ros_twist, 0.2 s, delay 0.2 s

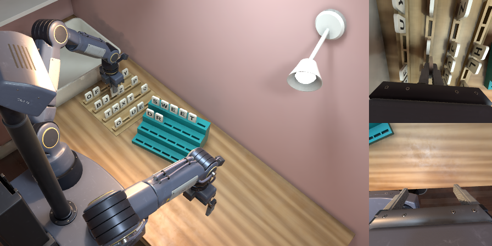R 261 -320 282, 0 0 -100, 0 -100 0, 110. L 499 350 84, 1 0 -100, -2 -100 0, 7. Base. Camera -168 -573 1342, 48 36 -80, 66 -75 6

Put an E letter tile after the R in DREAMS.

right_twist: {linear: {x: -0.001, y: -0.002, z: 0.000}, angular: {x: 0.00, y: 0.00, z: 0.00}}
right_gripper: {position: 0.110}
left_twist: {linear: {x: 0.011, y: -0.215, z: 0.148}, angular: {x: 0.00, y: 0.00, z: 1.32}}
left_gripper: {position: 0.000}
cmd_vel: {linear: {x: 0.000, y: 0.000}, angular: {z: 0.00}}
